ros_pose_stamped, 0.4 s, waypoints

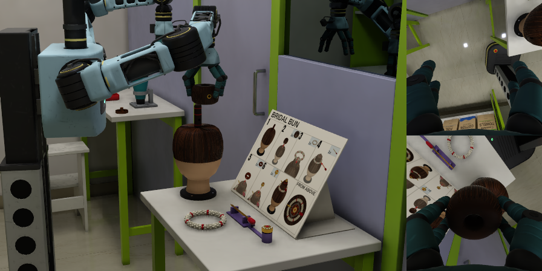R 423 37 352, 0 -1 -100, -87 50 0, 67, tips 19 -42 131, 19 41 131, -19 43 131, -19 -44 131. L 329 396 409, 0 0 -100, 0 -100 0, 112, tips 19 66 131, 19 -66 131, -19 -66 131, -19 66 131. Base. Camera 178 -1694 665, 13 96 -25, 99 -14 0
right_pose: {position: {x: 0.4227, y: 0.0365, z: 0.3521}, orientation: {x: 0.502, y: -0.865, z: 0.004, w: 0.005}}
right_gripper: {position: 0.0668}
right_thumb: {thumb_x: 0.0187, thumb_y: -0.0418, thumb_z: 0.1314}
right_index: {index_x: 0.0186, index_y: 0.0412, index_z: 0.1313}
right_middle: {middle_x: -0.0186, middle_y: 0.0430, middle_z: 0.1312}
right_ring: {ring_x: -0.0186, ring_y: -0.0442, ring_z: 0.1313}
left_pose: {position: {x: 0.3287, y: 0.3957, z: 0.4091}, orientation: {x: 1.000, y: 0.000, z: -0.001, w: 0.001}}
left_gripper: {position: 0.1117}
left_thumb: {thumb_x: 0.0186, thumb_y: 0.0661, thumb_z: 0.1310}
left_index: {index_x: 0.0186, index_y: -0.0661, index_z: 0.1310}
left_middle: {middle_x: -0.0186, middle_y: -0.0661, middle_z: 0.1310}
left_ring: {ring_x: -0.0186, ring_y: 0.0661, ring_z: 0.1310}
base: {forward: 0.0000, left: 0.0000, turn_left: 0.000}

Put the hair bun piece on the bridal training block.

right_pose: {position: {x: 0.4107, y: 0.1062, z: 0.3463}, orientation: {x: 0.540, y: -0.842, z: 0.004, w: 0.000}}
right_gripper: {position: 0.0521}
right_thumb: {thumb_x: 0.0184, thumb_y: -0.0297, thumb_z: 0.1311}
right_index: {index_x: 0.0186, index_y: 0.0182, index_z: 0.1283}
right_middle: {middle_x: -0.0186, middle_y: 0.0180, middle_z: 0.1283}
right_ring: {ring_x: -0.0186, ring_y: -0.0172, ring_z: 0.1283}
left_pose: {position: {x: 0.3287, y: 0.3956, z: 0.4091}, orientation: {x: 1.000, y: 0.000, z: -0.001, w: 0.001}}
base: {forward: 0.0000, left: -0.0001, turn_left: 0.000}
